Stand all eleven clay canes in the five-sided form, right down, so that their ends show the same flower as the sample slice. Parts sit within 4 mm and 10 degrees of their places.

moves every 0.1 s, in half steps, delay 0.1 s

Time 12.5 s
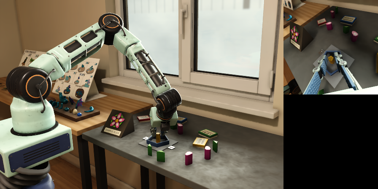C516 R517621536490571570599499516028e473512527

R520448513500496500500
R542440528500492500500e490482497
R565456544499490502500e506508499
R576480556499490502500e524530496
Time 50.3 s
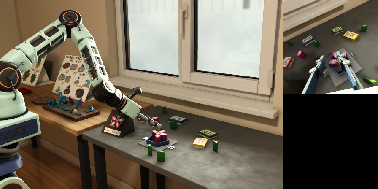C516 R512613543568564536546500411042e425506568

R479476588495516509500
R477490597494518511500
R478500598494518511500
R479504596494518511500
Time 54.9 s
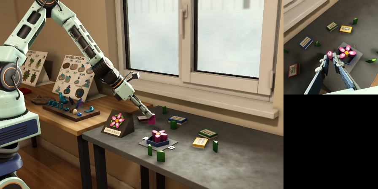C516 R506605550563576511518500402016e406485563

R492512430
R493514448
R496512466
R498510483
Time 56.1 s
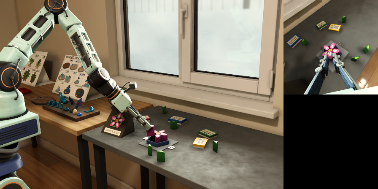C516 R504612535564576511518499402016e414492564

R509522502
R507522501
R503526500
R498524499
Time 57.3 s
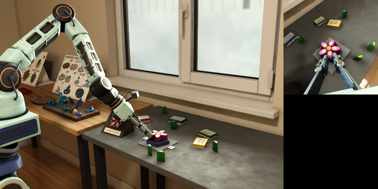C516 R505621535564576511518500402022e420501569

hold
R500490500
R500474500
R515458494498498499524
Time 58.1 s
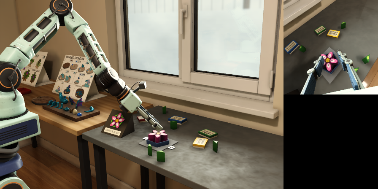C516 R517609530566574512519499402054e421494561

R598494461503496490500
R596498459503496490500
R598500458502498491500
R596504459502498491500
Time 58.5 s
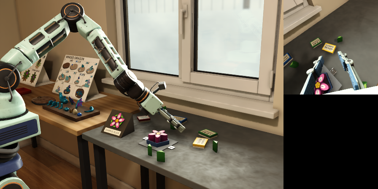C516 R538608521570570515522499402054e434501553

R591510463502496491500e557556464
R580516467502496491500e552558467
R564520474503498492500e541550471
R544518484502500494500
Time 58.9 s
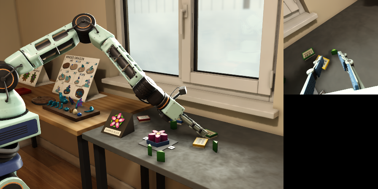C516 R557611513573566518524499403054e447512544

R525514492
R510508497
R503504500
hold
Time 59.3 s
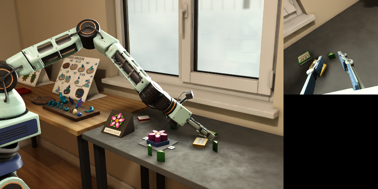C516 R562613511574564518524499403054e451517541

hold
hold
R504504501
R513512503
R523522506500498500500
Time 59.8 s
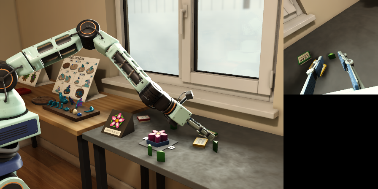C516 R562613511575564518524499403054e451518541

R529528508
R528524507
R523518506
R515512504
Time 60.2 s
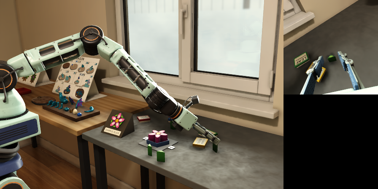C516 R568619513574564519525499403054e454524539

R509508502
hold
hold
R500500500500500500460
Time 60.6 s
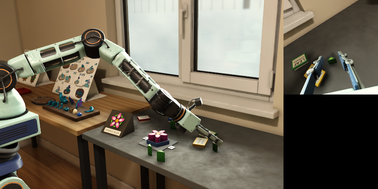C516 R570621513574564519525499403054e455526538

R500500500500500500460
R500500500500500500460
R500500500500500500460
R500500500500500500468
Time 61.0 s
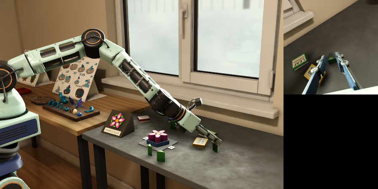C516 R570621513574564519525499403031e455526538

hold
hold
hold
R497482500
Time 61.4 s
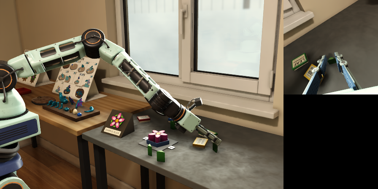C516 R570621513574564519525499403030e455526538

R493460502500498500500e488474508
R471438508500492500500
R444432512500486500500
R418442519500480500500
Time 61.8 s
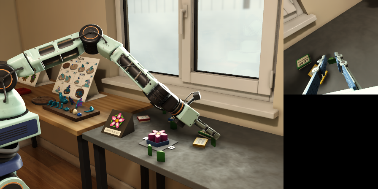C516 R567613514574564521528499404030e453520539

R402464524499474502500e464438513
R398482526499472502500e470452509
R392492526502470501500e473458502
R390498525502470501500e477464497
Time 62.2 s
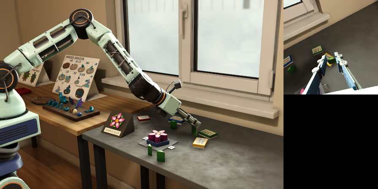C516 R547604519570564532543498410030e445506542

R389502527502470501500e481470498
R395506526502470501500e484476498
R399510524500472500500e488482496
R414514521499476502500e494490498
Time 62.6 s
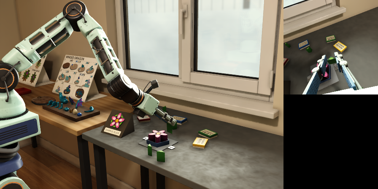C516 R524604524562564546561498421030e440499542

R435516517500482503500e501500498
R460516509502488501500
R479512504500492500500
R489508501
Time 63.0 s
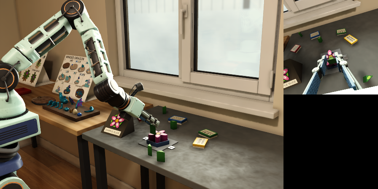C516 R509607528555564554571498429030e439498542

hold
hold
hold
R502506501
R502512501502500501500
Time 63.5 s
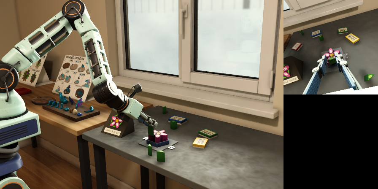C516 R508608528554564555572498431030e439498542

R503518502
R505522504
R508522506
R508520506
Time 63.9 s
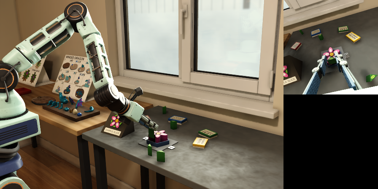C516 R508611529554564555572499431030e442501542

R503520505
R499520502
R498516499
R497512498
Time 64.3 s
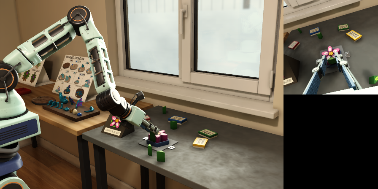C516 R509616530554564555572499431030e444505542

hold
R498504499499500502500
hold
hold
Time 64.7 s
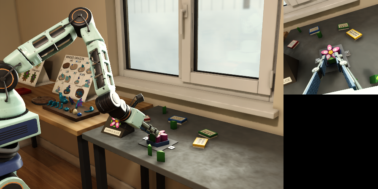C516 R509618530554564555572499431030e445506542

hold
R500500497500500500511
hold
hold
hold
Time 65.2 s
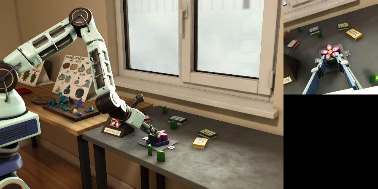C516 R509618529554564555572499431039e445506542

R500490503
R500474500e487484507
R502462520500498500494
R508458555500496500500
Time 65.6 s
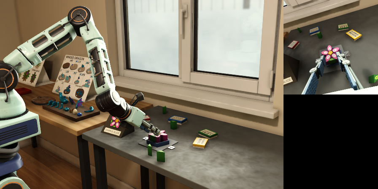C516 R509615529554564555572499431041e444504542

R514466582500496500500
R517478598500494500500
R517488603500494500500e462490544
R517494603500494500500e467498545
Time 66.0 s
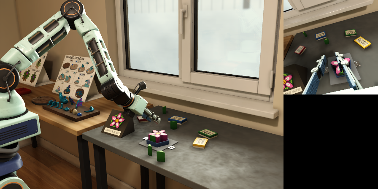C516 R512608545552564557574499433035e435498548

R516496605500494500500e472502539
R517498603500494500500e475504534
R517498603498494499500e478506534
R517500601500496497500e481510531
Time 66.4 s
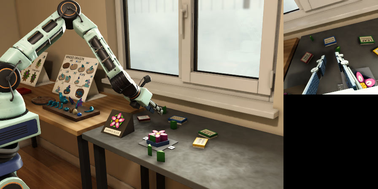C516 R516607568548564559578500437035e429498557

R516500602501494498500e485514529
R516500605500494500500e488518528
R517502603500494500500e490520528
R517506603500494500500e493526528
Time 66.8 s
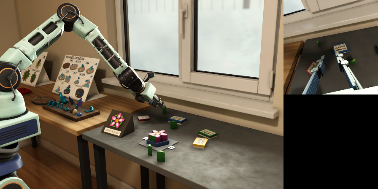C516 R520607591546564561580499440035e425501564

R516508602501494498500e497532526
R515512599501496498500e500536526
R515516584501496498500e504536521
R510520564e506534518
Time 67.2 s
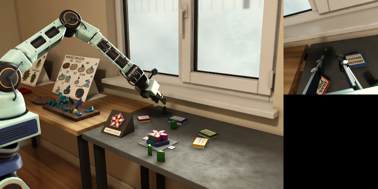C516 R524609614543564563583499444035e425508570

R508520542500498500500e506528512
R504514524
R503508510
hold
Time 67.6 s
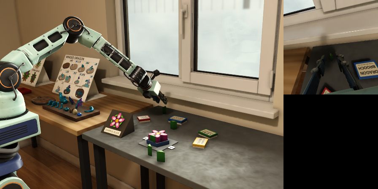C516 R525613624542565564584499446035e426514572

hold
hold
hold
R503504505
R508510512
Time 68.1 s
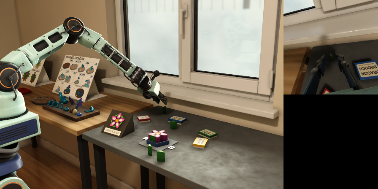C516 R525613625542564564584499446035e426515573

R514520521500502500500
R517526527
R516526525
R513522518
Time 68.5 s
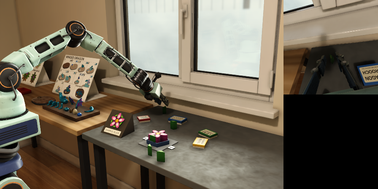C516 R528617629542564564584499445035e428519573

R510512510
R505508507
hold
hold
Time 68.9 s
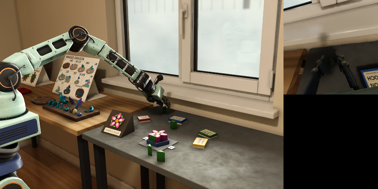C516 R530620632543564564583499445035e430524574

R500500500500502500465
hold
hold
hold
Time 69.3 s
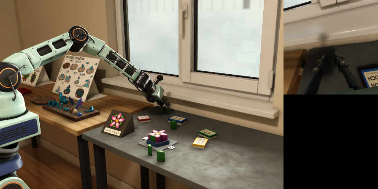C516 R530621632543564563583499444025e430524574

hold
hold
hold
hold
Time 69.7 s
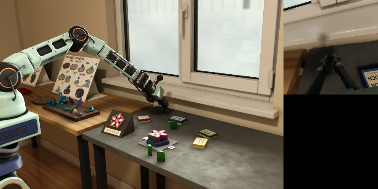C516 R530621632543564563583499444012e430524574

R500482500
R498464493
R491444473500498500500e485454493
R486436448500496500500e481440485
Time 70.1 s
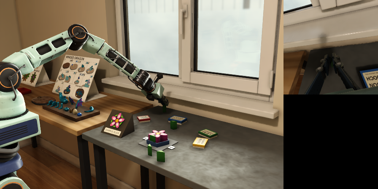C516 R530617632543564563583499444012e429521573

R481444424500496500500e487438474
R480462407500496500500e494444469
R477478400499494502500e501454467
R477486397499494502500e506462467
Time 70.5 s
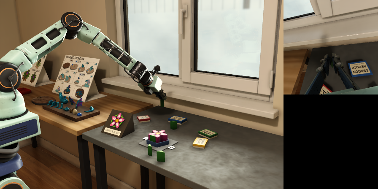C516 R526605616542564564584499446012e426508569

R476494396e509470466
R476498396499496502500e512476466
R477500394499494502500e517482465
R476502396500494500500
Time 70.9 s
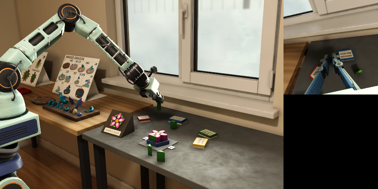C516 R521603594541564565586498448012e427500562

R476502396500494500500
R475502393499494502500
R477504394499494502500e526496462
R476506396e529504464
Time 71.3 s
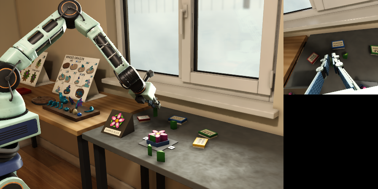C516 R515603571538564566588498452012e431497553

R476508402500496500500e531506461
R480510407500496500500e532510459
R482514419500496500500e530514465
R486514440500496500500
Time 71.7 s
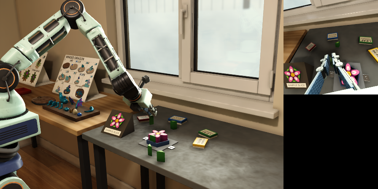C516 R510605549536564567589498454012e438498545

R490512464
R497510482
R498506493499500502500
R500502497
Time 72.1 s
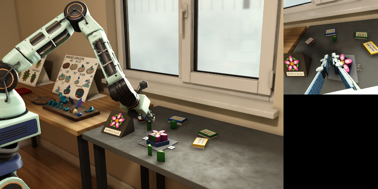C516 R508607540535564568590498456012e442500540

hold
hold
R500506500501500498500
R503514500
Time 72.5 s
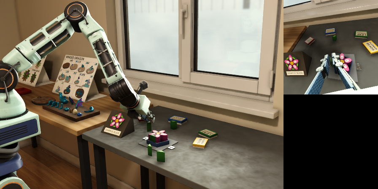C516 R508608540535565568590498456012e442501540

R504520498501500498500
R507522498
R508520496
R508520496
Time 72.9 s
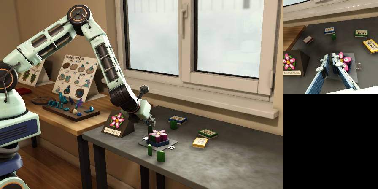C516 R509612539535564569590497456012e444504539

R505520497
R503520500
R499516502
R496510502
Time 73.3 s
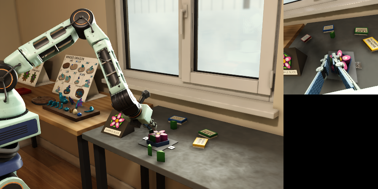C516 R510616539535564569590497456012e447507538

R497506500
R499504502
hold
hold
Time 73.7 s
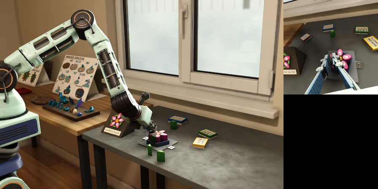C516 R509618539536564568590497456012e447508538

hold
R500500500500500500510
hold
hold
hold
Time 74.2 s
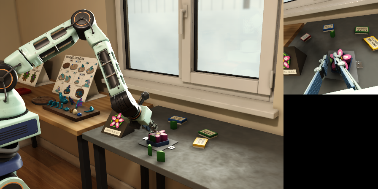C516 R509618539536564568590497456022e447508539

R498492499
R498474499e490486503
R496462492500506500532e479472507
R493456479499520502500e468456508
